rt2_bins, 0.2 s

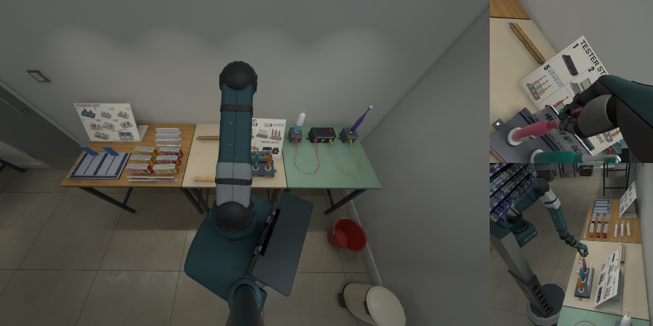R 249 -425 254, -10 -7 -99, 53 -85 0, 0, tips 15 40 125, 24 51 126, 6 56 125. Base. Head -64 57. Camera -29 110 1055, 24 -48 -84, -90 -44 0

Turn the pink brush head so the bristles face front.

0 128 129 127 121 140 147 255 128 128 128 128 128 128 128 128 128 128 128 128 128 128
